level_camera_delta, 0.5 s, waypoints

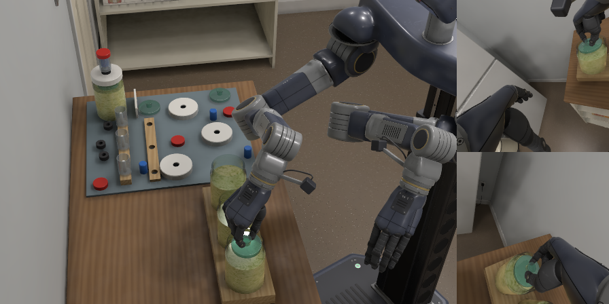R 38 1122 945, 0 100 0, -71 0 -70, 5, tips 15 33 124, 16 62 125, 6 45 63, -10 43 56, -22 42 51. L 324 1075 892, 1 100 0, 61 0 79, 96, tips 15 12 123, 21 -106 124, 4 -106 125, -13 -107 122, -28 -104 102. Base. Camera 2158, 0 67 74, 100 0 0

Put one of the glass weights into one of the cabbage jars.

R499525500500500500495t501510498i502490497m500500500r500500500l500500500 L500500500500500500500 B500500500
